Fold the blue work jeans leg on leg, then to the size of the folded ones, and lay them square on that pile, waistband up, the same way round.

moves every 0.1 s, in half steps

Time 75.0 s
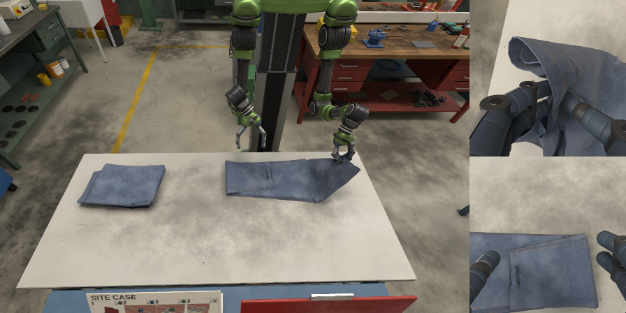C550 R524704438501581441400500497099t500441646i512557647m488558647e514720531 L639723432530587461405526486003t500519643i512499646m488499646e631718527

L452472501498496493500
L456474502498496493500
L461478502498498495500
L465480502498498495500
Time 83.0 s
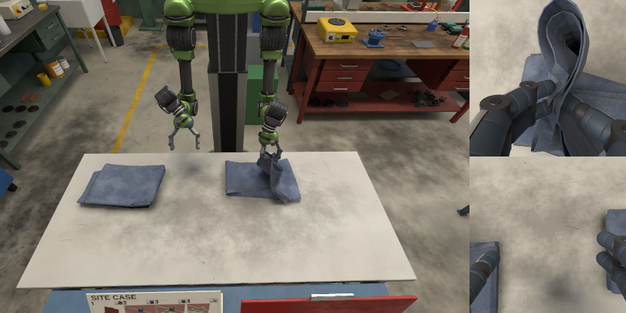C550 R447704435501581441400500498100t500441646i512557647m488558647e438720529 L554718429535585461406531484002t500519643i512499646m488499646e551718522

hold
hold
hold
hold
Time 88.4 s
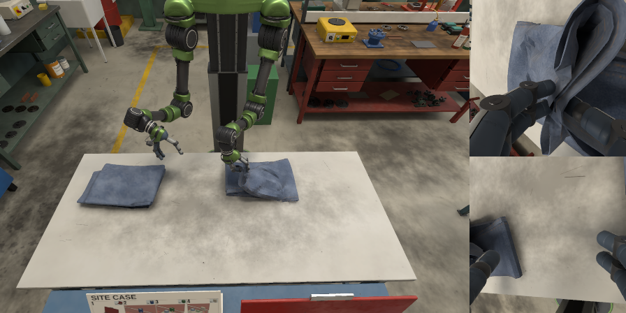C550 R427722439538588471411544514100t500441646i512557647m488558647e428718525 L520740430568573491426567488002t500518643i512499646m488499646e532711511

R466508517511504478500 L461546502510500491500
R466508517509504478500 L465548502509500493500
R468506517508506479500 L467548502509500493500
R470504516508506479500 L471546502509500493500
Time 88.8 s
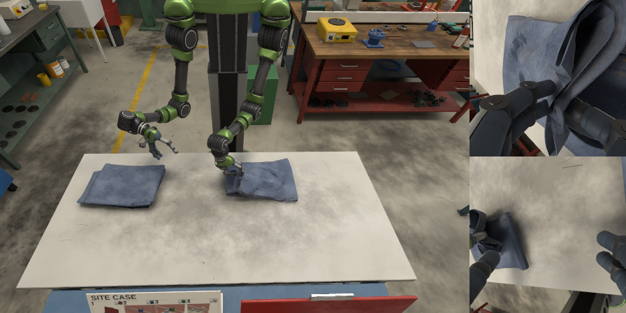C550 R421724441549584475418554519100t500441646i512557647m488558647e425718525 L514748430572569496431572492002t500518643i512499646m488499646e528709508

R472502517507506481500 L474544501508500495500
R475502516505504481500 L476542501508500495500
R475500514504504484500 L480540503508500497500
R478500513503504486500 L482536502506500496500
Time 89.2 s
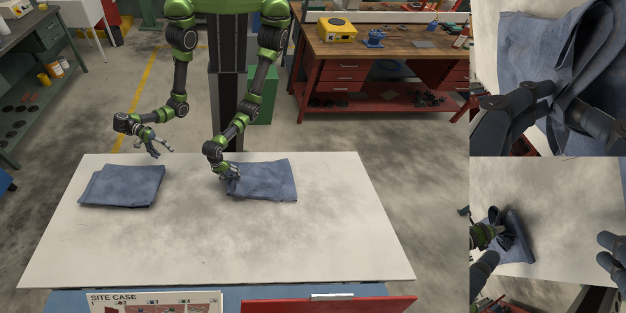C550 R416724444558578476426563524100t500441646i512557647m488558647e423717525 L509756430575566500434575496002t500518643i512499646m488499646e524706504

R480500514502504488500 L486532503505500498500
R485500511502502488500 L489526502503500497500
R490498509 L492518503
hold
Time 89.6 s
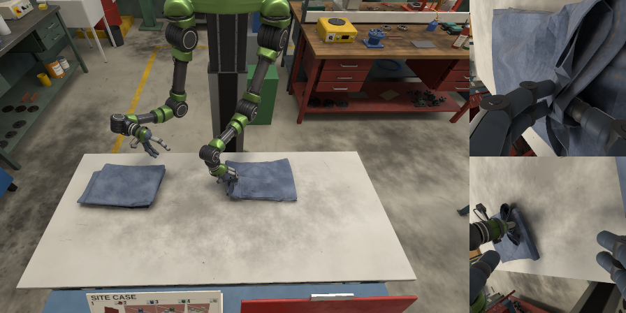C550 R413724445563574476430567526100t500441646i512557647m488558647e422717525 L507761430577564501436577498002t500518643i512499646m488499646e522704502

hold
hold
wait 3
R506498502
hold
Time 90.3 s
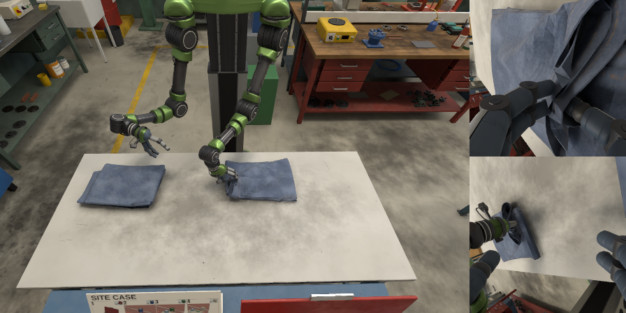C550 R413724445563574477431567526100t500441646i512557647m488558647e422717525 L506761430577564501436577498002t500518643i512499646m488499646e522704502

hold
hold
hold
L497498501
L491498501
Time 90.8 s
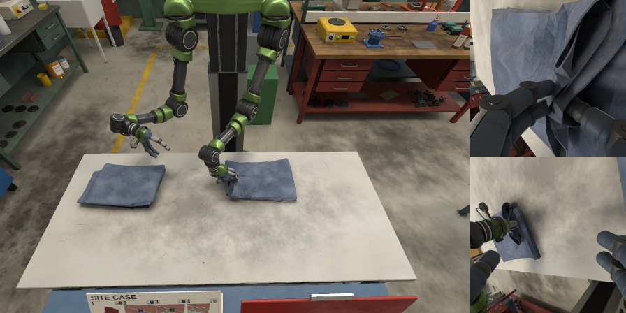C550 R413724445563574477431567526100t500441646i512557647m488558647e422717525 L506761430577564501436577498002t500518643i512499646m488499646e522704502

L482498497
L477498498
L477498498
L481498499
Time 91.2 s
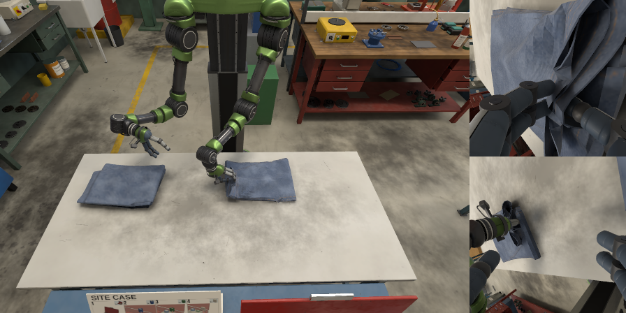C550 R413724445563574477431567526100t500441646i512557647m488558647e422717525 L503761429577564501436577498002t500518643i512499646m488499646e519702500

L487498499
hold
hold
hold
hold
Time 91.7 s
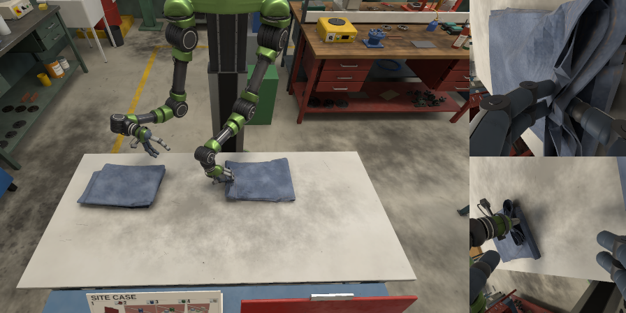C550 R413724445563574477431567526100t500441646i512557647m488558647e422717525 L502761429577564501436577498002t500518643i512499646m488499646e518701500

L499496502m500515491
Lt500491497i500505496m500505496
L497494501t500505501i500484500m500484500
L497494503t500515503i500472501m500472501
L495494502t500517503i500474501m500474501
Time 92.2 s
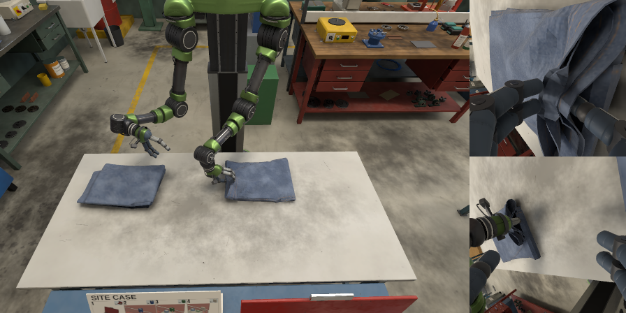C550 R413724445563574477431567526100t500441646i512557647m488558647e422717525 L501761429577564501436577498020t500523644i512487646m488487646e518700500

Lt500515502i500479500m500478500
L497496501t500509501i500490500m500489500
L497496501t500503500m500495500
L490496503t500498500m500499500
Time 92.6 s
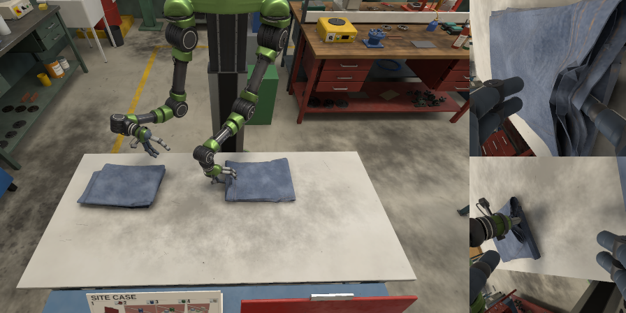C550 R413724445563574477431567526100t500441646i512557647m488558647e422717525 L500760429577564501436577498054t500538646i512468647m488467647e517700499

L482496502t500496500
L473496503
L467494502
L463492501
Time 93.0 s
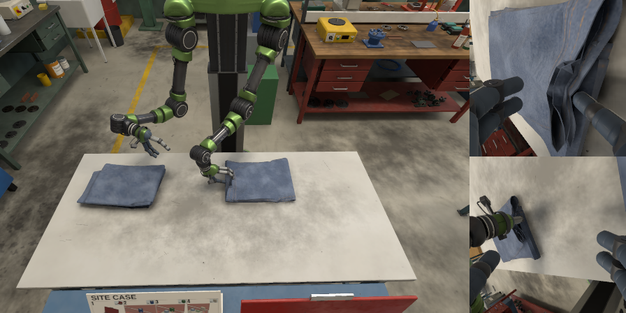C550 R413724445563574477431567526100t500441646i512557647m488558647e422717525 L496760429577564501436577498051t500535646i512467647m488467646e515698498

L463488501
L465486502499500502500
L470480501499500504500
L473476503497500507500
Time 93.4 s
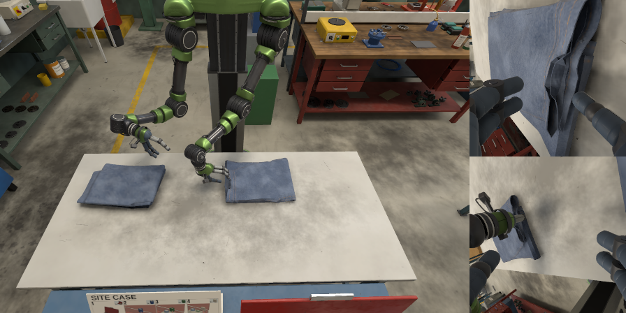C550 R413724445563574477431567526100t500441646i512557647m488558647e422717525 L490758428576565501435576498051t500535646i512467647m488467646e511695496

L478468502495500509500
L481464504494500510500
L486460503492500510500
L489460502495500509500
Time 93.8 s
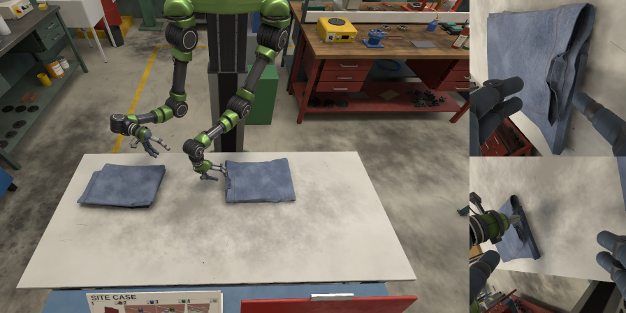C550 R413724445563574477431567526100t500441646i512557647m488558647e422717525 L486752428572569499431572495051t500535646i512467647m488467646e512696498

L493460502495500507500
L495464502495500507500
L499468504496500505500
hold
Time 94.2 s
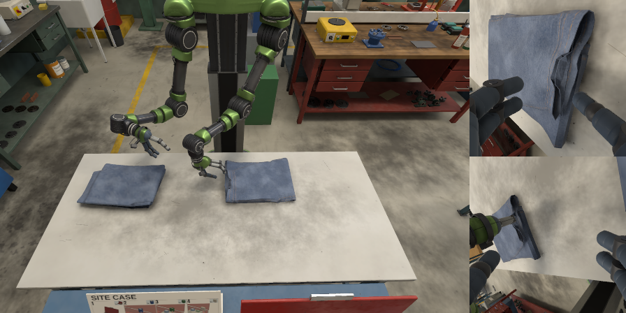C550 R413724445563574477431567526100t500441646i512557647m488558647e422717525 L485747428570571497428570494051t500535646i512467647m488467646e512697499

L503488503
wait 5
L504498501
hold
hold
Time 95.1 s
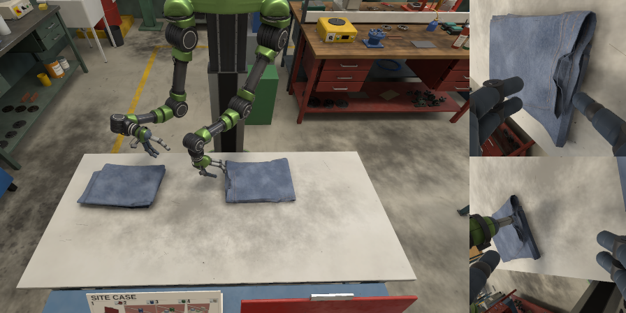C550 R413724445563574477431567526100t500441646i512557647m488558647e422717525 L485746428570572497428570494051t500535646i512467647m488467646e513698500

R509502499t500507500i500493500m500492500 L511496498500500504500t500508499i500491500m500492500
R517506496t500511500i500489500m500489500 L519494495501498509500t500509499i500490500m500490500
R524508494499500497500t500511500i500489500m500489500 L527492491499498513500
R529510492t500500499i500500499m500499500 L532490489501496515500t500504500
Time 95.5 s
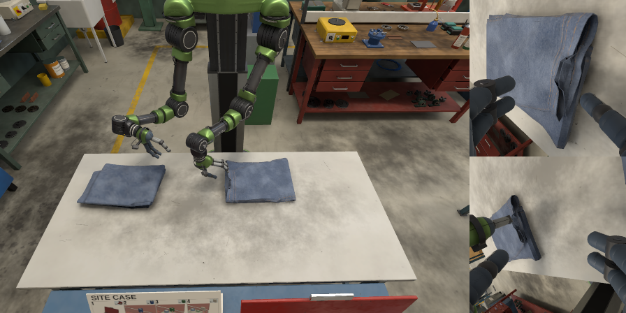C550 R415725444563574476431568526079t500451646i512547647m488548647e423717525 L488745427567575497425566493068t500543645i512458647m488458647e515699500

R533512491t500508500i500494500m500493500 L537488487501496515500
R538514491499498497500t500503500i500497500m500497500 L542486486502496518500i500499500
R542516491499498497500t500505500i500495500m500496500 L547482484501498520500
R543516489499498497500t500509499i500493499m500493499 L551478485500498522500
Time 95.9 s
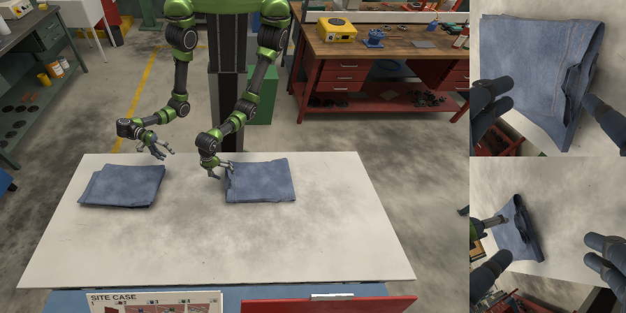C550 R421728442565573477432569525072t500455646i512544647m488544647e425718526 L494743425559581499419558492070t500544645i512458647m488457646e520701499

R547518488499498497500t500519498i500486499m500486499 L556476487498498523500
R549520489499498497500t500499500i500500501m500499500 L560474489497498525500
R553522490497498497500i500504501m500504501 L562470490494498526500
R554524493m500507500 L566468491494500526500
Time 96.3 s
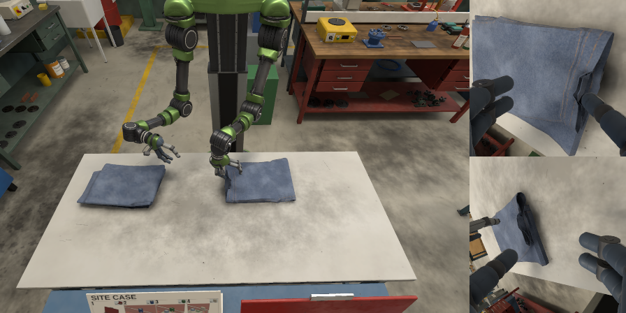C550 R428731441566572477432570524062t500460645i512540647m488540647e428719528 L502740423549587498413548491070t500544645i512458647m488457646e527705500

R556526494499498497500 L567462494492500525500
R558528494499498497500 L570460497490500526500
R560528495 L573456500488502525500
R560528495499500497500 L573454505488502525500
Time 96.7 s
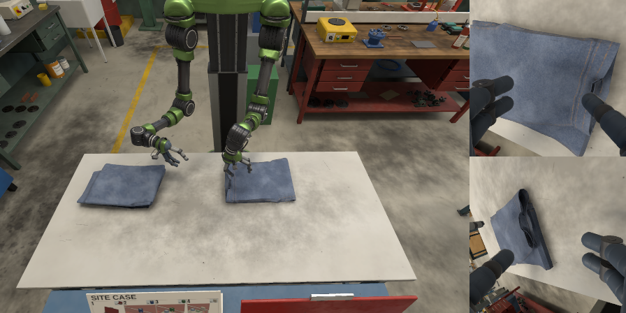C550 R438736439567571477433571522069t500456645i512542647m488543646e431720530 L513733421534594493406533489070t500544645i512458647m488457646e535708503

R561528498499500497500 L574450509486504525500
R559530502499498497500 L572448513484504524500
R559530503 L570448518483506521500
R559530503 L569446522482506519500
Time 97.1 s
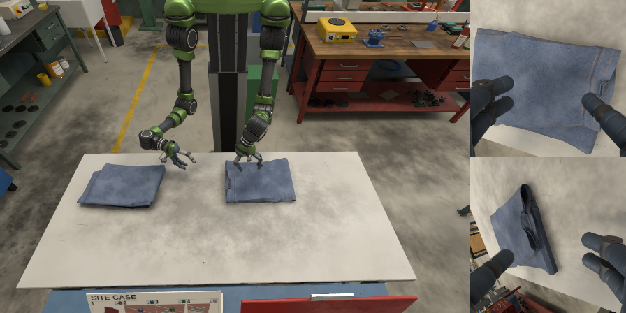C550 R447741439568570478434572522069t500456645i512542647m488543646e434720533 L524725423521596484402519489070t500544645i512458647m488457646e543711507

R555530506500498500500 L565446527480506518500
R554530506 L562446528479506515500
R550528509 L559446531480506514500
R550528511500498500500 L555446534480506512500
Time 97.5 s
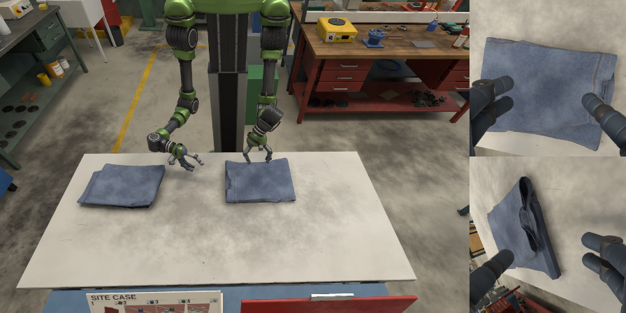C550 R456746439568570478434572521069t500456645i512542647m488543646e437721536 L534717427511595472401509491070t500544645i512458647m488457646e549714512

R545526511 L550448537480506512500
R543526510 L545450539479506509500
R539524511 L539454537480506507500
R536522512499498502500 L535458537483506506500
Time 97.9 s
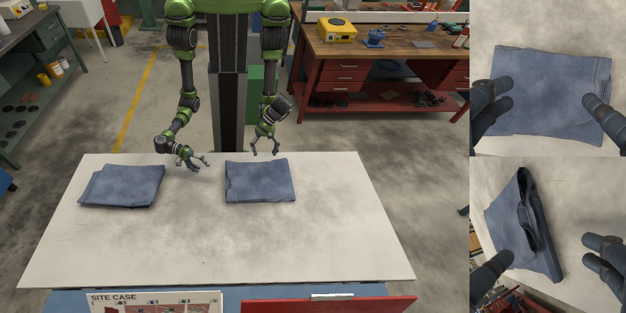C550 R462750441568570479433572521069t500456645i512542647m488543646e438721539 L540710432506593462400503493070t500544645i512458647m488457646e553716517

R532520510 L531462536483506504500
R528518511 L528464534486506503500
R524516509 L523468530487504501500
R520512510 L518472526489504502500
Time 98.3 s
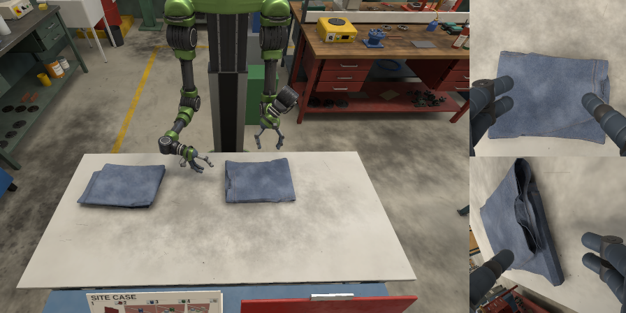C550 R467753442568570479433571520069t500456645i512542647m488543646e439721541 L545704437502589454400501496070t500544645i512458647m488457646e555717521

R514508508502500501500 L512482520
hold
hold
hold
hold
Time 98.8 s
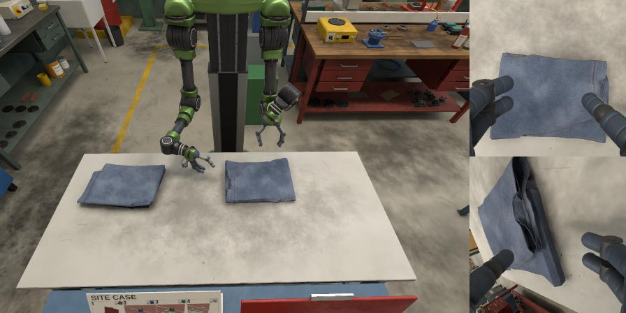C550 R468754443568571480432571521069t500456645i512542647m488543646e440721541 L546702439501588452400500498070t500544645i512458647m488457646e555718523

hold
hold
R499498502
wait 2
R502500501 L508510497504500501500
R506500502 L514520491507502503500
R508500501 L522532487509502505500
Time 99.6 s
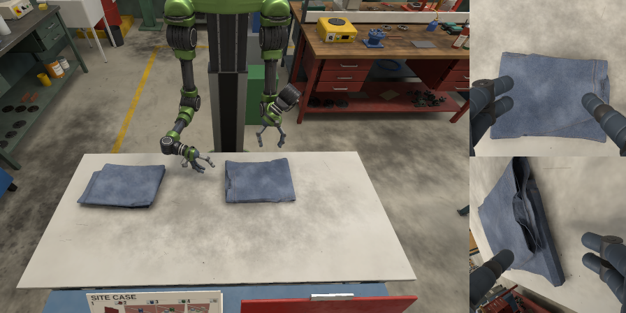C550 R469754443568571480432571521069t500456645i512542647m488543646e440721541 L547703438501588453400499498070t500544645i512458647m488457646e556718522

R510498502 L525536486510502506500
R513498501 L528540487510500508500
R513498501 L529542486512500509500
R515500501 L530542488512500509500
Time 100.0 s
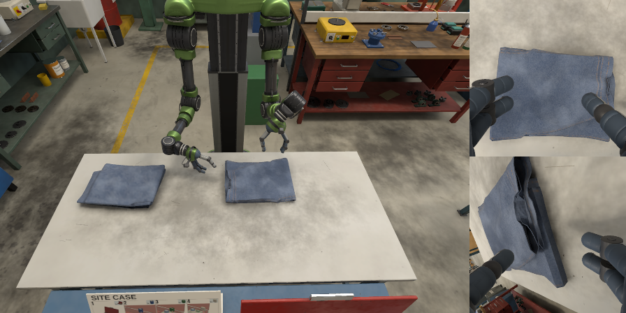C550 R470754443568571480432571521069t500456645i512542647m488543646e440721542 L551708436497590458400496498070t500544645i512458647m488457646e557717522

R515500501 L530544488511502511500
R515502501 L532546489511502511500
R516500502 L534548490512500513500
R517502500 L535548492512500513500
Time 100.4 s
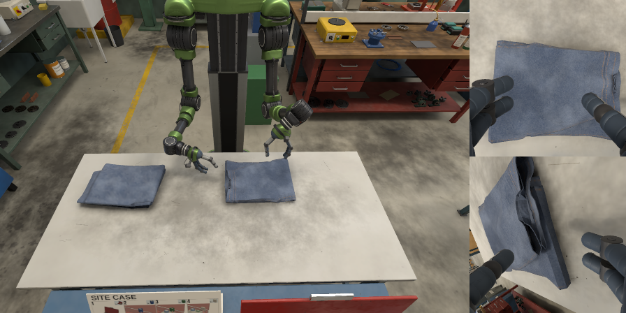C550 R473755442568571480432571521069t500456645i512542647m488543646e440721542 L556717433491593465401490499070t500544645i512458647m488457646e559717521

R517502500 L536548495512498513500
R517502500 L537548497511498515500
R519502501 L537550497511498515500
R519504501 L539550500511498517500
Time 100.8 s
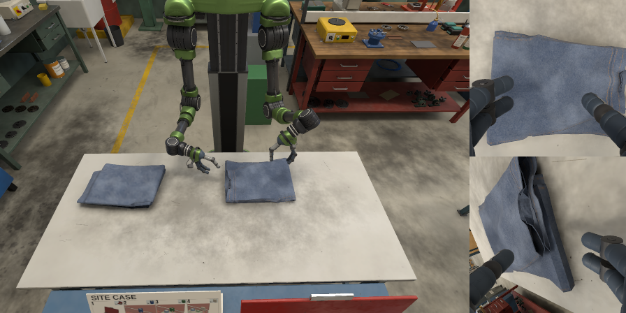C550 R476755442568571480432571521069t500456645i512542647m488543646e440721542 L562725433483594471402481497070t500544645i512458647m488457646e562717521

R519504501 L538550502511498517500
R519504501 L537550504510496519500
R519504501 L537548504508496518500
R520506499 L538548506507496520500
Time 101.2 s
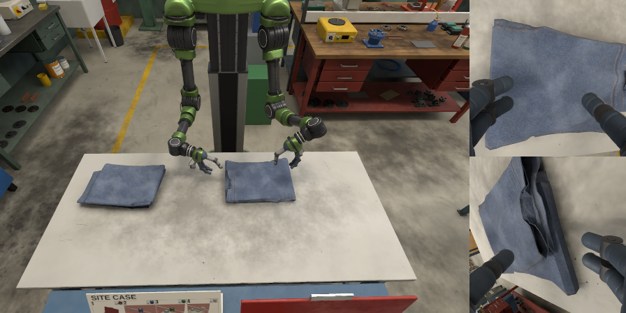C550 R479756442568571480432571521069t500456645i512542647m488543646e440721542 L568733433474594476404472494070t500544645i512458647m488457646e565716521

R520506499 L538546508507496520500
R520508499 L537546510507494522500
R520506499 L536544512507492522500
R518508498 L534544513507492522500
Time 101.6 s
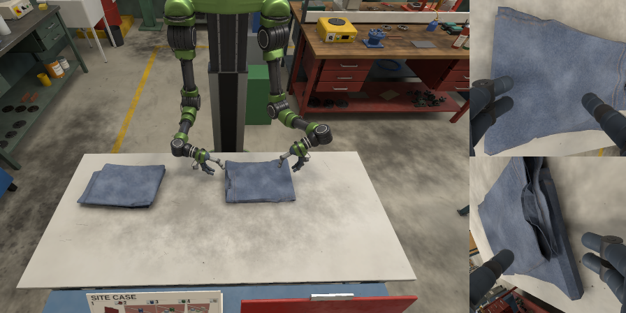C550 R482757442568571480432571521069t500456645i512542647m488543646e441721542 L574741434464591479409461490070t500544645i512458647m488457646e568716521

R518506498 L533542515505492521500
R517508500 L532540517505492521500
R517508500 L532538517503492520500
R515508499 L531536519503490520500
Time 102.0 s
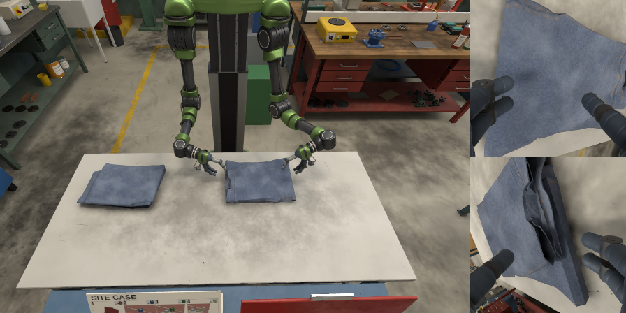C550 R485759441568571480432571521069t500456645i512542647m488543646e441721542 L579748436454586479415450485070t500544645i512458647m488457646e571715521

R516508498 L530534518503490520500
R514508497 L528532517503490520500
R514508497 L528530517502490518500
R513508499 L525528518502490518500
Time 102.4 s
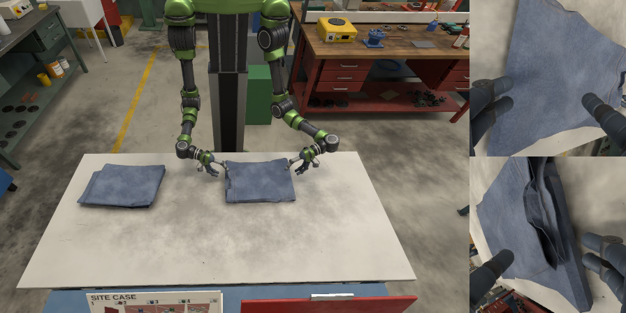C550 R488760440568571480432571521069t500456645i512542647m488543646e441721541 L583753438445581478422441480070t500544645i512458647m488457646e573715522

R513510499 L523526519500490517500
R513512501 L521524519500490517500
R511512500 L521522519500490517500
R511512500 L519522518501490515500
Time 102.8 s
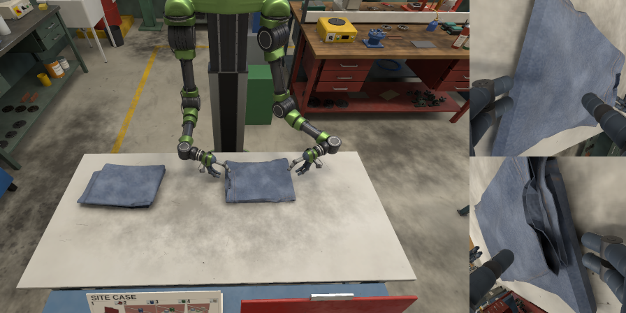C550 R490762440568571480432571521069t500456645i512542647m488543646e441721540 L587757441440576475428435476070t500544645i512458647m488457646e576714522

R509512499 L517520517501490515500
R509512499 L508518512
R509512499 L502516505
R507512498 L494516500
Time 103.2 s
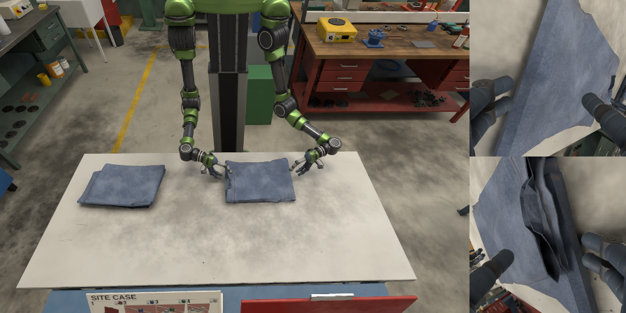C550 R492764440568571480432571521069t500456645i512542647m488543646e441721540 L589760443435571472435429472070t500544645i512458647m488457646e577714523

R507512498 L490518498
R505510498 L488520498
R506510500 L486522497
R504508500 L486522497
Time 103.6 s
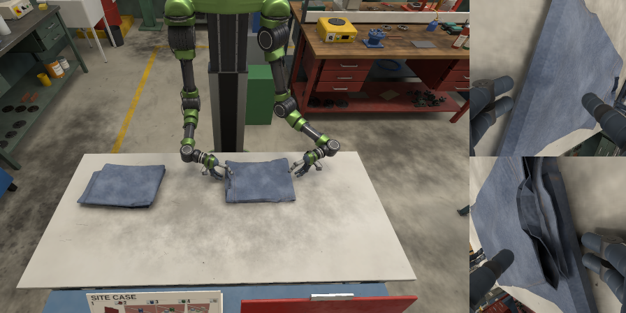C550 R493766439568571480432571521069t500456645i512542647m488543646e441721539 L588763442435571472435429472070t500544645i512458647m488457646e577714522

R504508500 L486520497
R504506500 L490518498
R502506501 L492514499
R502504501 L494510500
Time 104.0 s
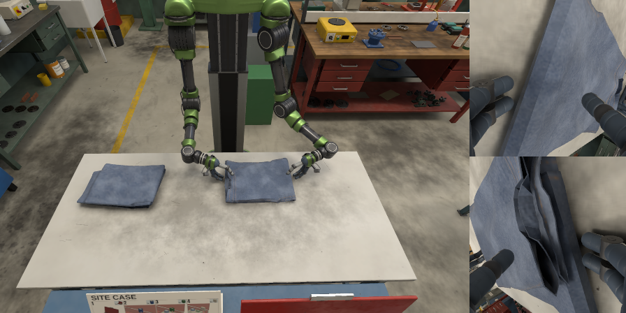C550 R494767439568571480432571521069t500456645i512542647m488543646e441721538 L586767442435571472435429472070t500544645i512458647m488457646e577714522

hold
R499500502
hold
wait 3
R497500501 L495498502
